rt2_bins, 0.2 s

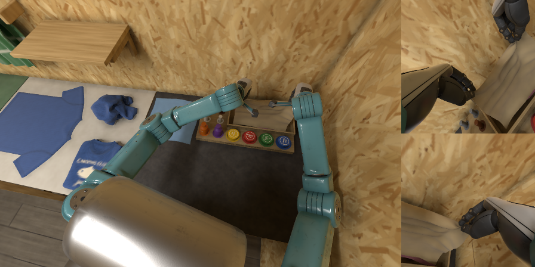R 728 -142 200, 26 -1 -97, 97 -4 26, 0, tips 16 43 123, 27 49 125, 4 49 124. L 672 43 198, 25 1 -97, -97 -3 -25, 0, tips 16 -44 122, 24 -53 125, 5 -52 123. Base. Camera 188 -53 781, 40 26 -88, 46 -89 -6

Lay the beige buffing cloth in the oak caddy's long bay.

0 134 130 122 128 127 130 254 128 128 128 128 128 128 128 128 128 133 130 122 128 126 130 255 128 128 128 128 128 128 128 128 128 128 128 128
